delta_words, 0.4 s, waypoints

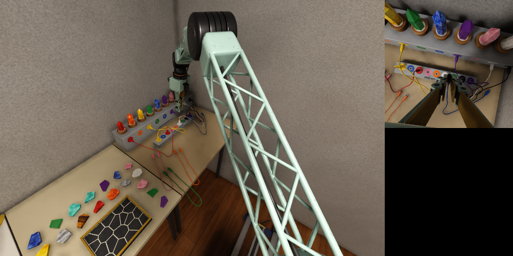R -94 610 953, -8 100 6, 54 -1 84, 11. Base. Head -2 40. Camera 774, 0 64 77, 100 0 0

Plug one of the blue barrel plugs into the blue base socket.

R left 74 down 14 near 14 cw 3 close 11 B500500500
